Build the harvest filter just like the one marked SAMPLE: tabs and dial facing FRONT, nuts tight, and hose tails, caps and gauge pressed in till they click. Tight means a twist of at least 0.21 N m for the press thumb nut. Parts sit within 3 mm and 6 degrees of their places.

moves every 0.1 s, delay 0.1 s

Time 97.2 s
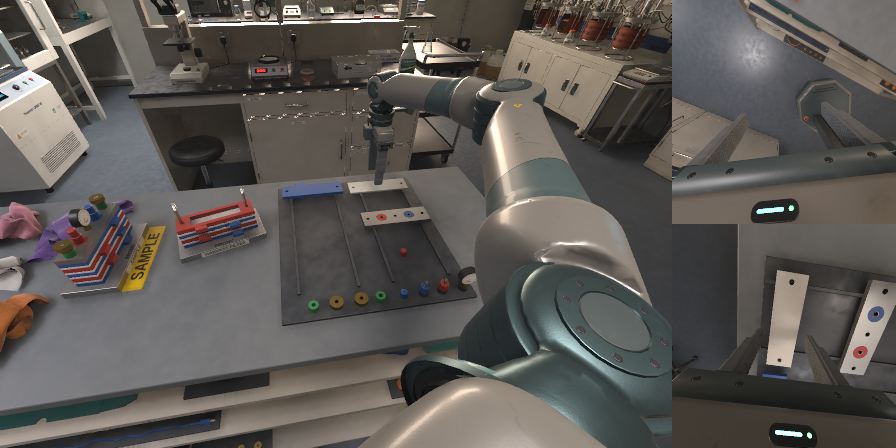C543 R531631447500600501515501401073e573551373 L373552224501600500573500568128e358521148 E457542

R501518499
R501521499
R500521499
R500518499
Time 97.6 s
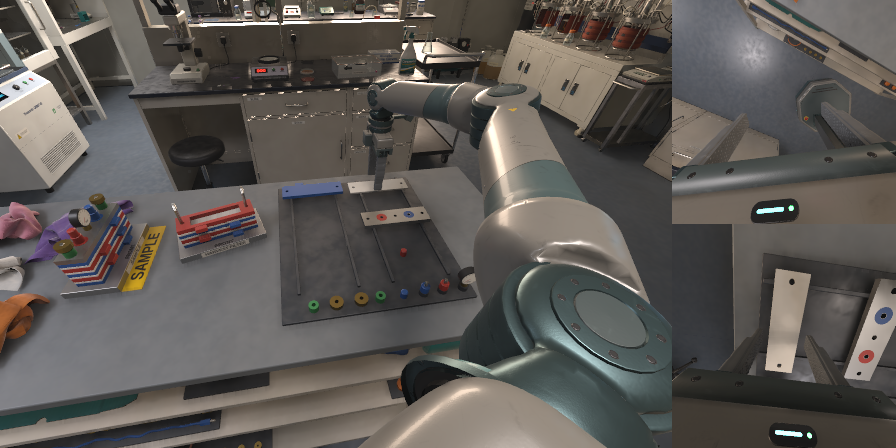C543 R531637447500600500514500401073e572554373 L373552224501600500573500568128e358521148 E457542

R500511499
R500505499
hold
R500499498500500500470
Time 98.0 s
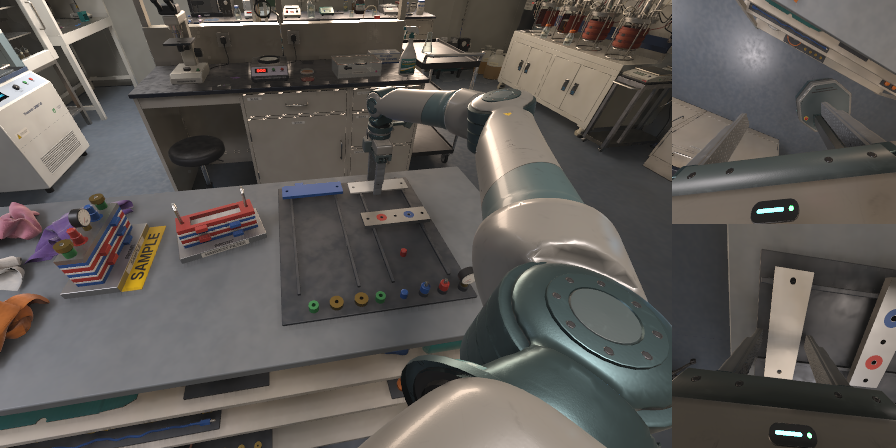C543 R531640447500600500514500401073e572555374 L373552224501600500573500568128e358521148 E457542

hold
hold
hold
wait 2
R500491499
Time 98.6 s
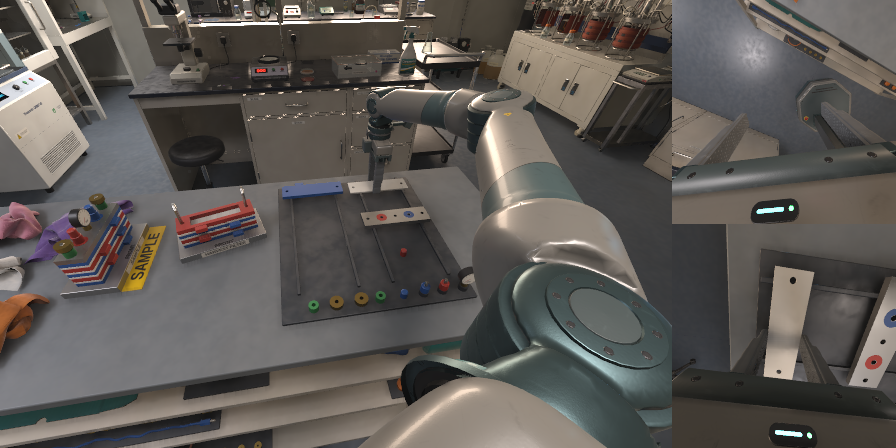C543 R531640447500600500514500401055e572555374 L373552224501600500573500568128e358521148 E457542

R499482499e498491501 Le499500503
R495470496500498500500e499485500
R488461492500497500500
R474457486500495500500
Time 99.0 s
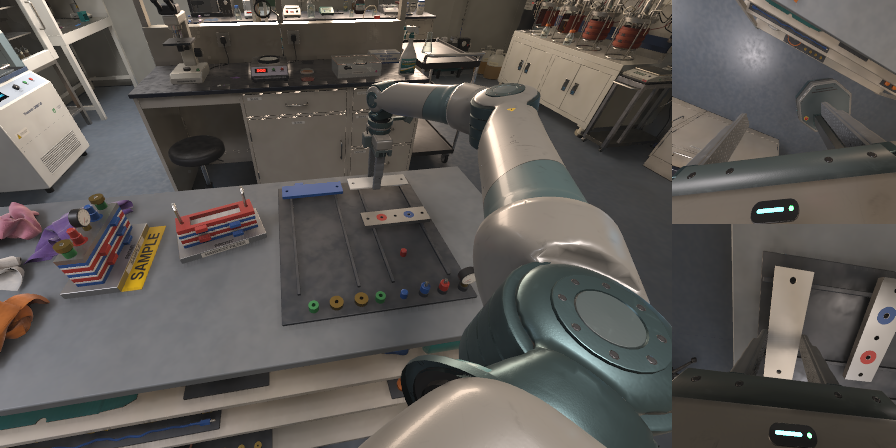C543 R529633446500600500515500401055e573551373 L373552224501600500573500568128e358521148 E457542

R461457480500495500500
R451461475500495500500
R445465471499495500500
R442470470499496500500e475485506
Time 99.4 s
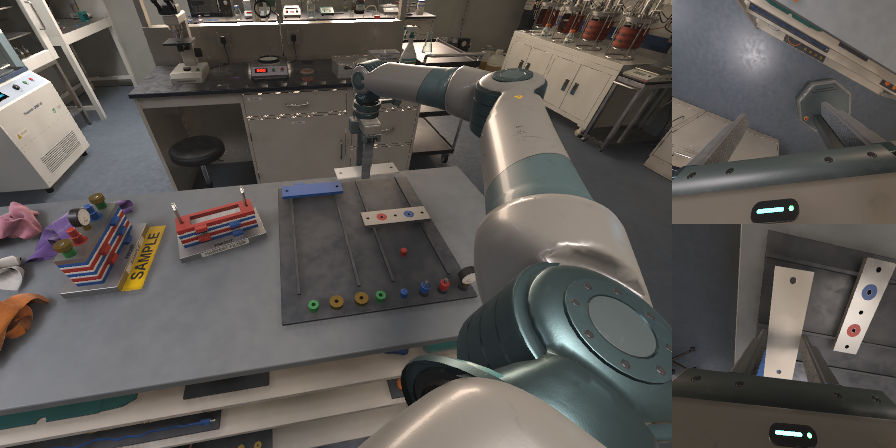C543 R515620440500600501521501402055e570546374 L373552224501600500573500568128e358521148 E457542

R440473469499496500500e473485505
R440476468500497500500e470486506
R439478468500497500500e466487506
R439480468500497500500e462487506
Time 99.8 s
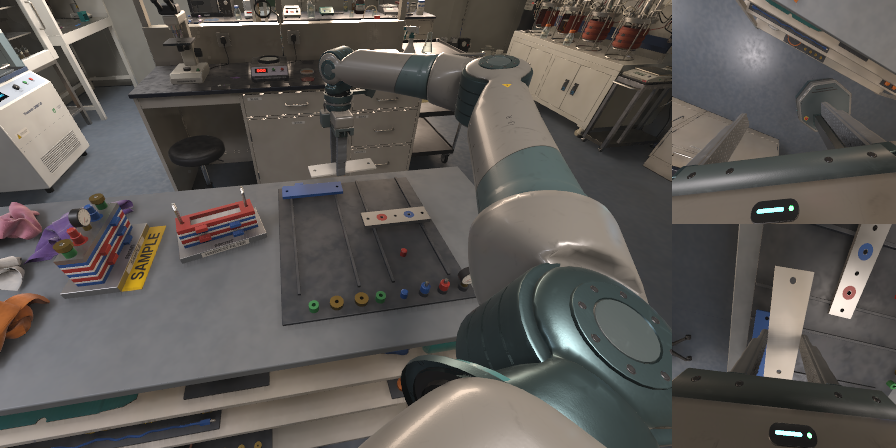C543 R496613430500600501524500403055e562542376 L373552224501600500573500568128e358521148 E457542

R438481468499496500500
R438483468
R438485467500496501500
R438486467500497501500
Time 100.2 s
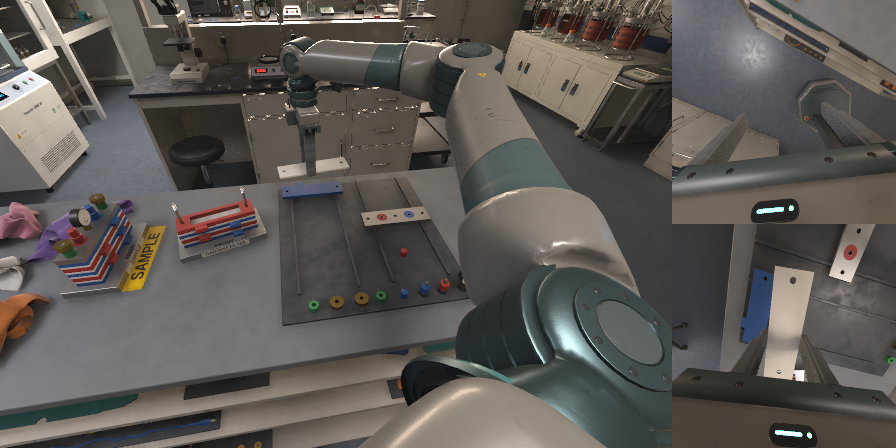C543 R476607420501600500528500404055e550538377 L373552224501600500573500568128e358521148 E457542

R437487467500496501500e452491500
R437488468500497500500e447490498
R437490468500497500500e445490496
R437491468500497500500e444493494
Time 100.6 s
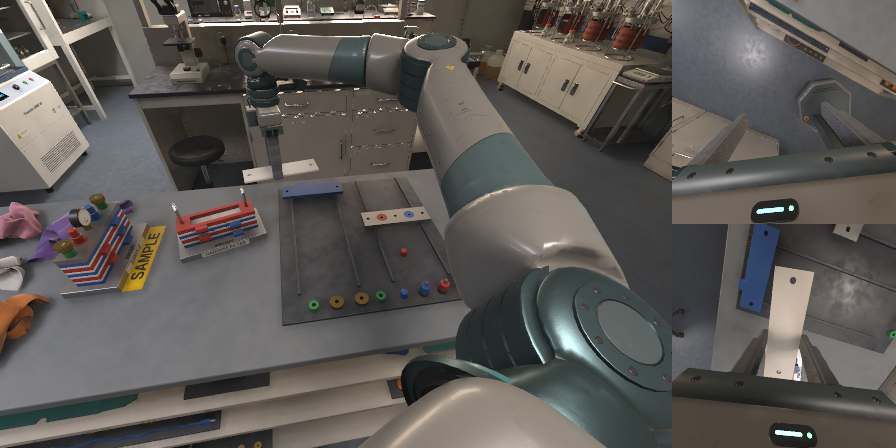C543 R456604410501600500531500405055e534535377 L373552224501600500573500568128e358521148 E457542

R437493468500496501500e444495492
R437495468500496501500
R438497468500495501500
R441501469500495501500
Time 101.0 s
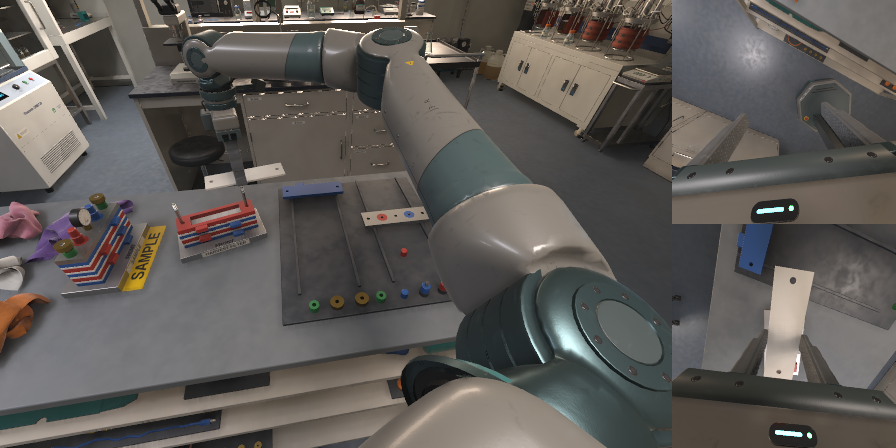C543 R435602400500600500536500407055e517534374 L373552224501600500573500568128e359521148 E457542

R447504472500495500500
R460509479500495500500
R474511486500495500500e471505490
R487508493e485503494
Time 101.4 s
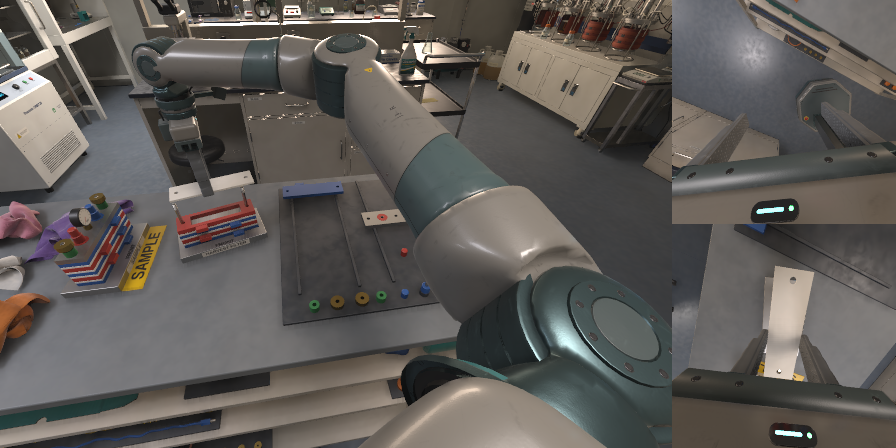C543 R421605393501600500541499409055e503536371 L373552224501600500573499568128e359521148 E457542

hold
hold
hold
hold
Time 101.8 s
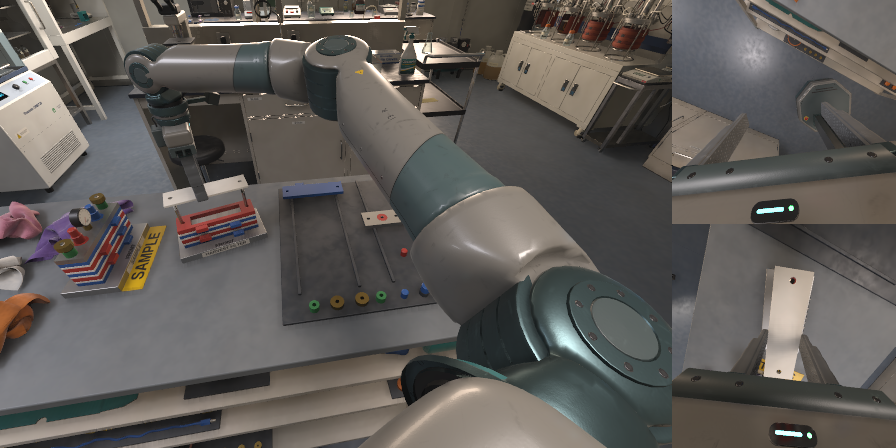C543 R419606392500600500542500409055e501535370 L373552224501600500573499568128e359521148 E457542

hold
hold
R503500500
hold
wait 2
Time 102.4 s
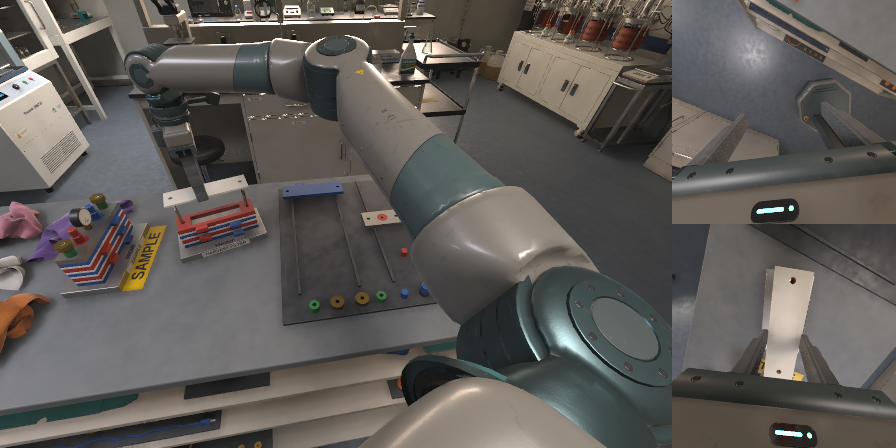C543 R419606392500600500542500409055e501536370 L373552224501600500573499568128e359521148 E457542

R502499500
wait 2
R502500500
R502502499
R502506499
R502510499
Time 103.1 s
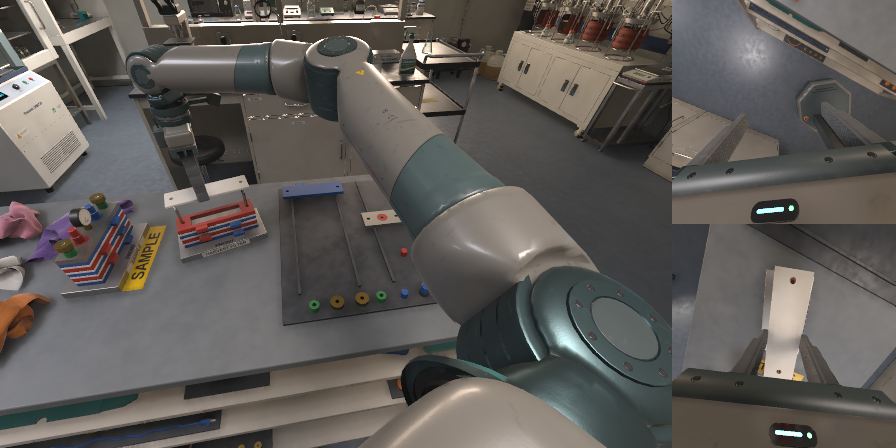C543 R419607392501600500542500409055e502536370 L373552224501600500573499568128e359521148 E457542

R501517500
R501524500
R501533500
R502538500501500501500
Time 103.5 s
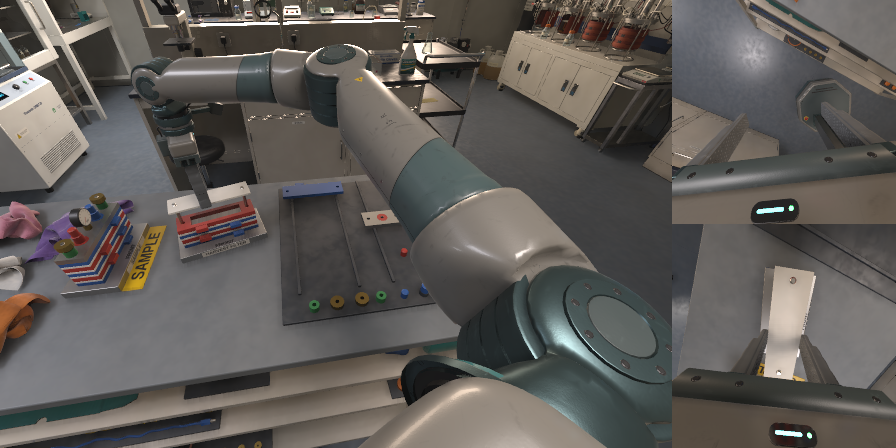C543 R419614392501600500542499409055e501540371 L373552224501600500573499568128e359521148 E457542

R502535500
R502526499
R502514500
R501506499
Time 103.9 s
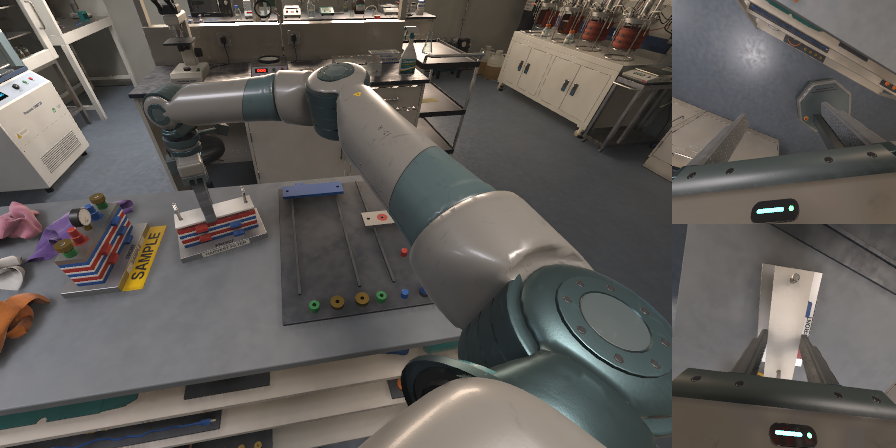C543 R419623392500600501542501409055e502545371 L373552224501600500573499568128e359521148 E457542

hold
hold
hold
R502499500
R502499500500500500510
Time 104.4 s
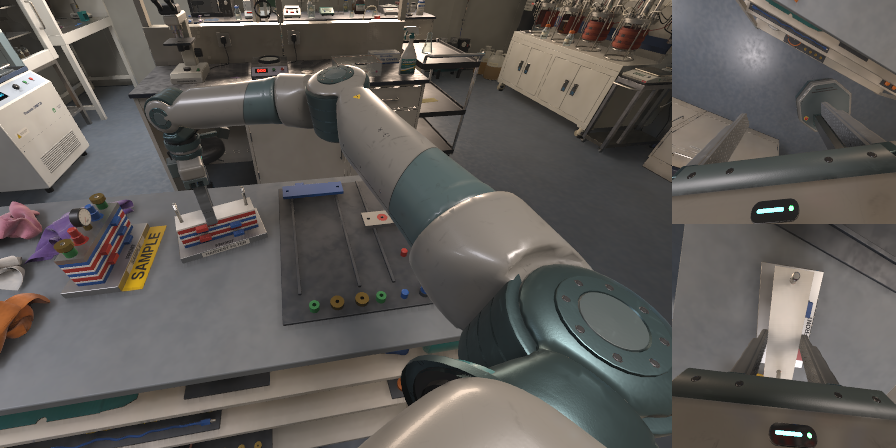C543 R419624392500600501542501409055e502546372 L373552224501600500573499568128e359521148 E457542

R502499500500500500509
hold
hold
R501495500500500500509
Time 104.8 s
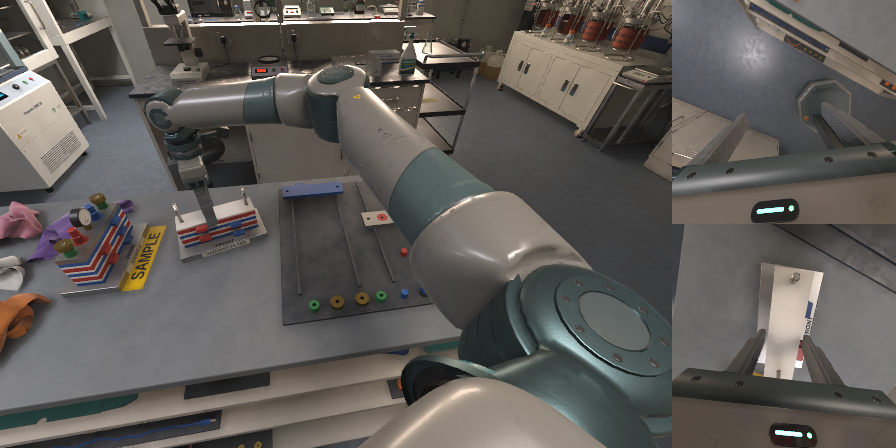C543 R419624392500600501542501409064e502546372 L373552224501600500573499568128e359521148 E457542

R502487500e496491498
R504474502500501500500
R509460505500503500500
R518454513500505500500
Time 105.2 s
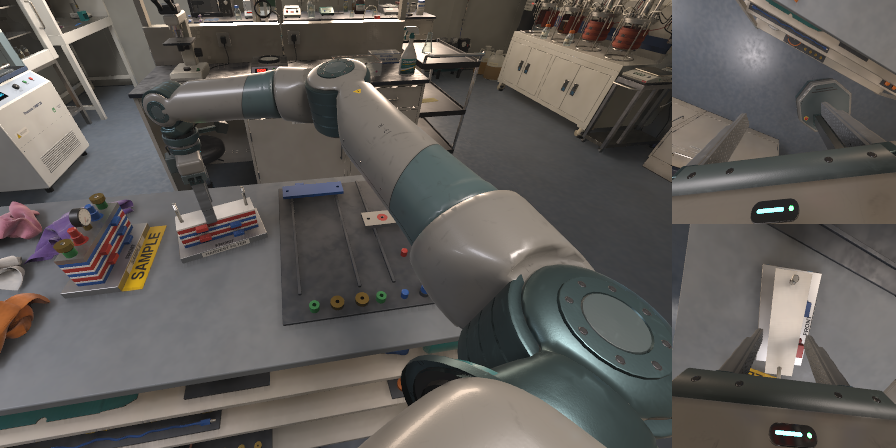C543 R420618393500600501541500409073e503542371 L373552224501600500573499568128e359521148 E457542

R529454522500506500500
R540464531499506500500
R549476539500506500500e533491509
R555490543500506500500e537498510
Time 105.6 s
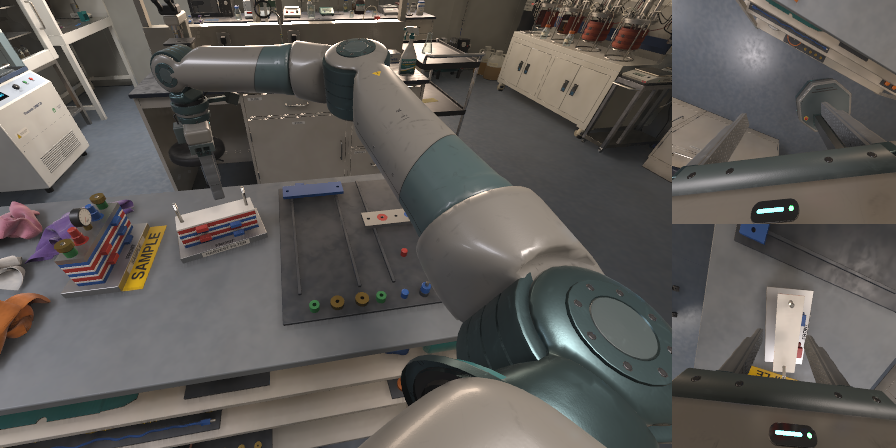C543 R430605401500600500535500406073e511536374 L373552224501600500573499568128e359521148 E457542

R557499545500506500500e537501509
R557507544500506500500e537507508
R556513544500505500500e533510507
R555519543500505500500e531514506
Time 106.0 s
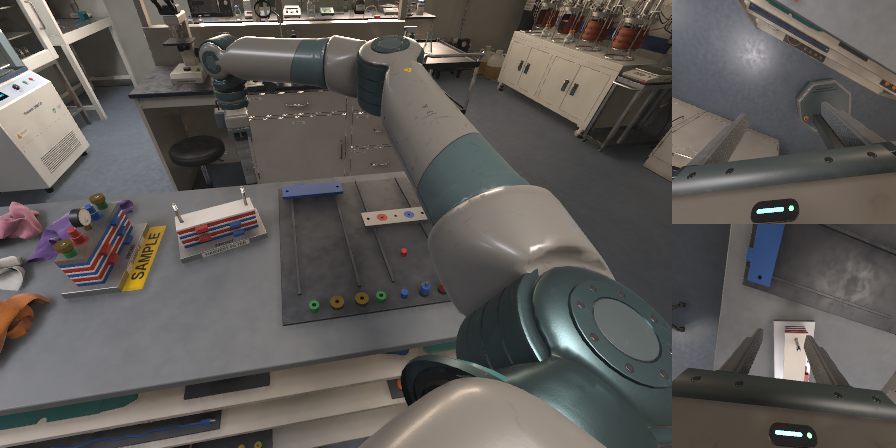C543 R448606416500600500529500404073e524537376 L373552224501600500573499568128e359521148 E457542

R554523542500505500500e526517506
R553527541500505500500e522517505
R552531540500505500500
R549535538501506500500
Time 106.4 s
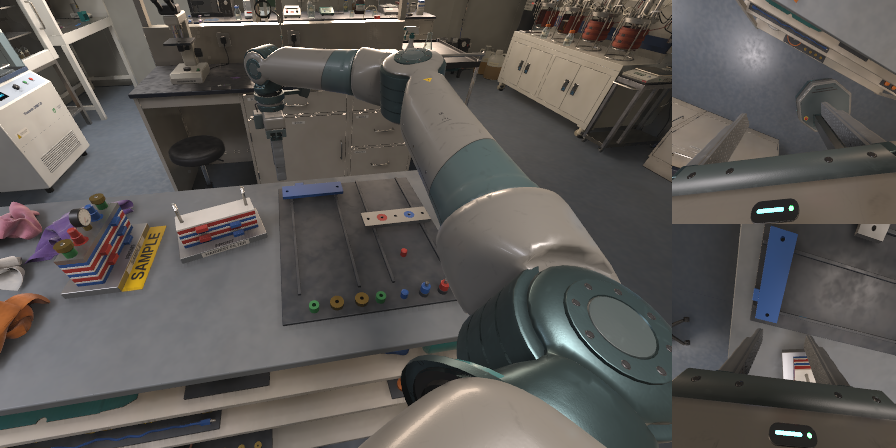C543 R465615429500600499524500403073e533542378 L373552224501600500573499568128e358521148 E457542

R544538534501506500500
R535537527501506500500
R524531518501505500500
R514521510501504500500
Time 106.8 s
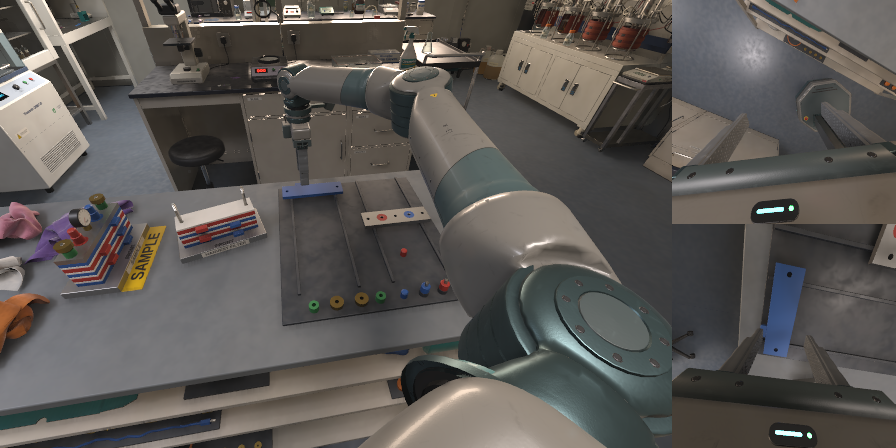C543 R477627439499600500518500402073e537550378 L373552224501600500573500568128e358521148 E457542

R507511504
hold
hold
hold
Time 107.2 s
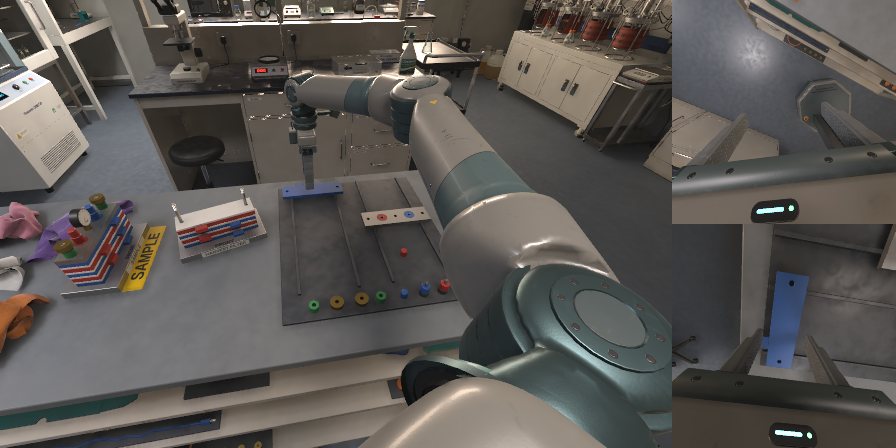C543 R479630440500600500516500401073e538551379 L373552224501600500573500568128e358521148 E457542

hold
hold
R499499498
hold
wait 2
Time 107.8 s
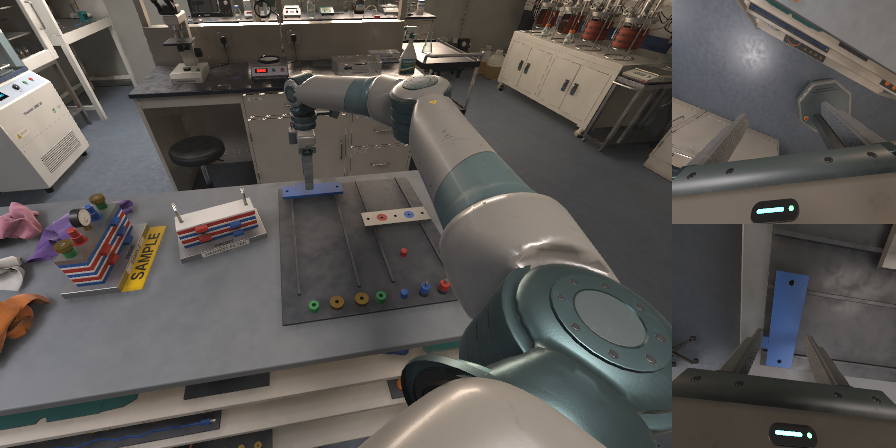C543 R478630440500600500516500401073e538551379 L373552224501600500573500568128e358521148 E457542

hold
R501505499
R501512499
R501519500
R500521500
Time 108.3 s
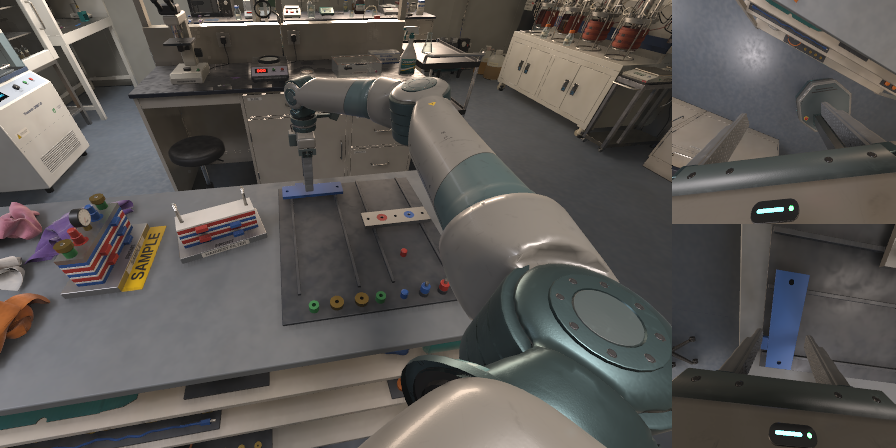C543 R478633440500600500516500401073e537553379 L373552224501600500573500568128e358521148 E457542

R501520500e490509500 Le499500503
R501518499
R501511499500500500500
hold
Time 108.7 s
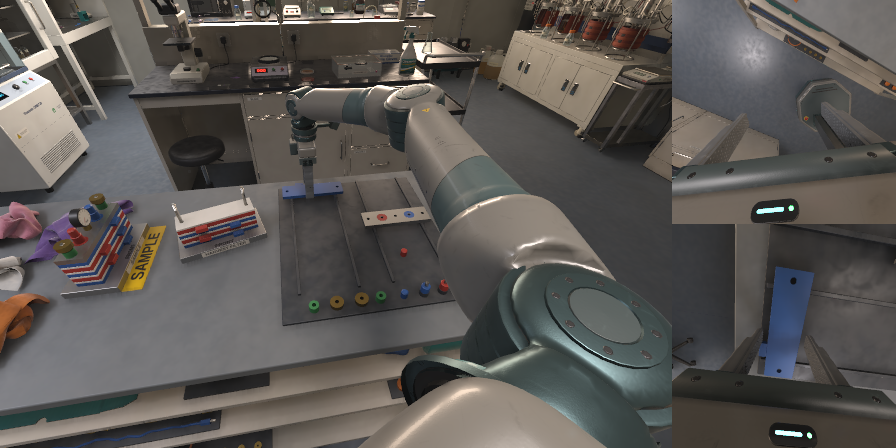C543 R478639440500600500516500401073e536555379 L373552224501600500573500568128e358521148 E457542

hold
R500500499500500500470
hold
hold
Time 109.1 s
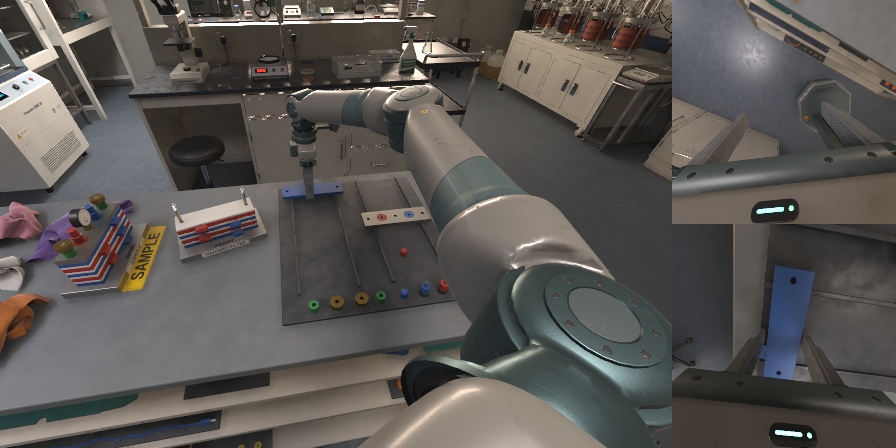C543 R478640440500600500516500401055e535556379 L373552224501600500573500568128e358521148 E457542

hold
hold
R501499499
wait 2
R501492499
R501485499500501500500
R500479499500503500500
R500477498500507500500
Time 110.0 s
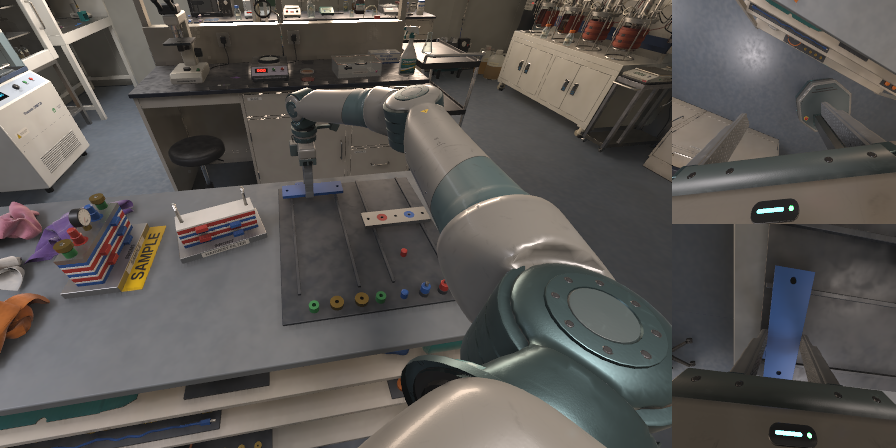C543 R478638440500600500515500401055e536554378 L373552224501600500573500568128e358521148 E457542

R499473497500513500500
R497469495500521500500
R493461492500529500500
R488456488500537500500e494477499
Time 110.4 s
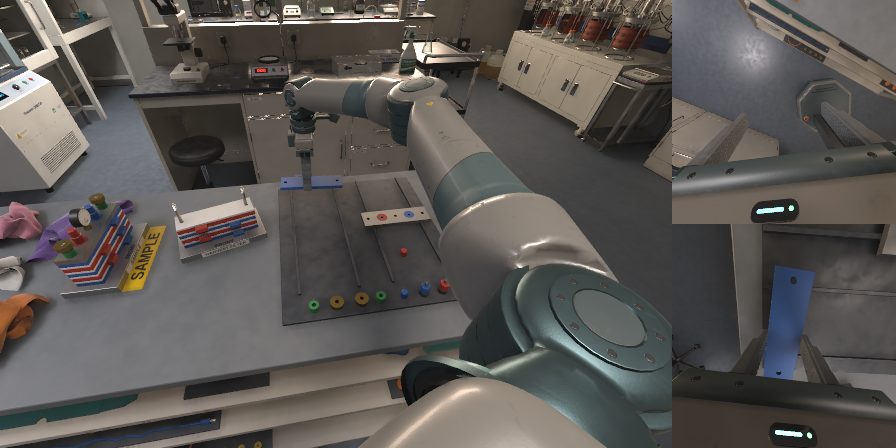C543 R477630439500600500499500400055e537550378 L373552224501600500573500568128e358521148 E457542

R481454482500543500500e491473498
R474456477500547500500
R468460471500548500500
R464465467500549500500
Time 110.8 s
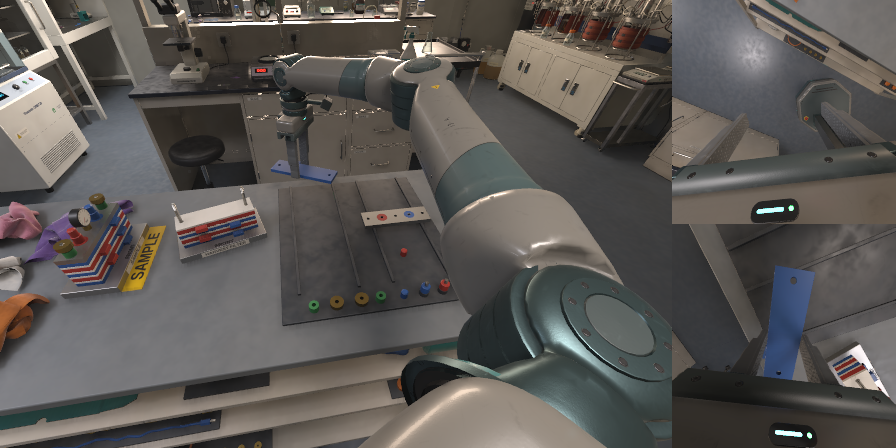C543 R471616434500600501454500411055e535541378 L373552224501600500573500568128e358521148 E457542

R460470464500549500500
R457474461499550500500e472482495
R454479460499550500500e469482493
R454483459499550500500
